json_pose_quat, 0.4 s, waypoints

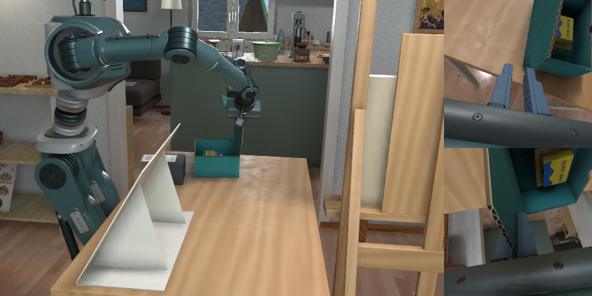R 540 11 177, -3 64 -77, -100 -2 3, 3. L 563 292 178, 1 -71 -71, -100 -3 2, 16. Base. Camera 414 -1687 590, 4 96 -28, 100 -3 2
{"right": {"position": [0.540, 0.011, 0.177], "rotation": [0.229, -0.668, 0.661, 0.252], "gripper": 0.003}, "left": {"position": [0.563, 0.292, 0.178], "rotation": [0.273, 0.665, -0.641, 0.269], "gripper": 0.016}, "base": [0.000, 0.000, 0.000]}

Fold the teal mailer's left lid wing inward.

{"right": {"gripper": 0.000}, "left": {"position": [0.548, 0.272, 0.178], "rotation": [0.274, 0.664, -0.642, 0.268], "gripper": 0.033}}
